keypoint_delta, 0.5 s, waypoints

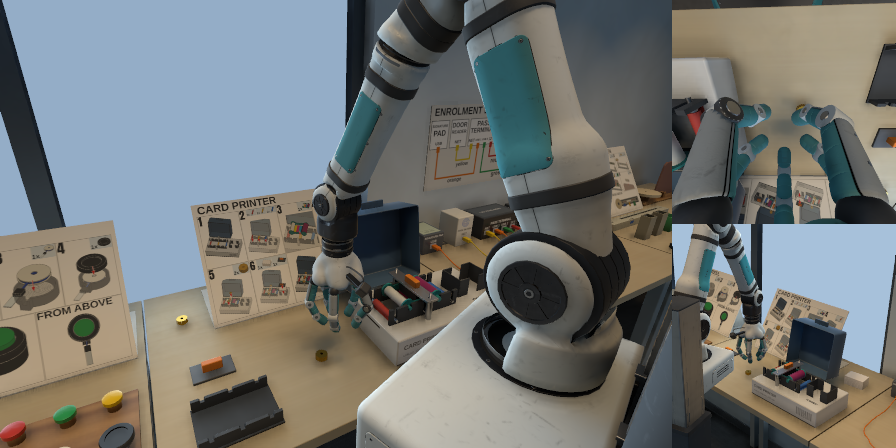R 8 462 643, 2 100 1, -89 1 46, 48, tips 0 -38 147, 27 -9 147, 17 24 147, -17 24 147, -28 -9 147. Base. Camera 567, 0 37 93, 100 -1 0

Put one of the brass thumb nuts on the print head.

R469546491487501532504499464t500512500i498501499m498498499r501498500l503500500
